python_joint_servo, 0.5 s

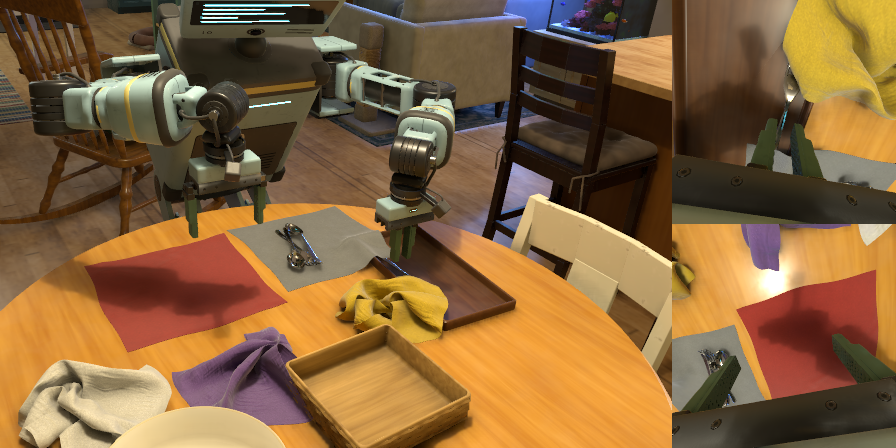R joints 142 40 -95 89 103 -97 49, 567 -234 172, 0 0 -100, 0 -100 0, 110. L joints 126 19 -93 70 93 -88 51, 624 111 53, 0 -1 -100, 0 -100 1, 18. Torso joints 293. Base. Camera 1532 -611 717, -75 47 -47, 51 86 5
right.servo_j([2.478, 0.700, -1.661, 1.548, 1.805, -1.686, 0.852])
right.gripper.move(0.110)
left.servo_j([2.206, 0.332, -1.624, 1.224, 1.619, -1.538, 0.886])
left.gripper.move(0.018)
torso.move(0.293)
base.move(0.000, 0.000, 0.000)

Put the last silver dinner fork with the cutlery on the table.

left.servo_j([2.165, 0.330, -1.632, 1.217, 1.590, -1.505, 0.882])
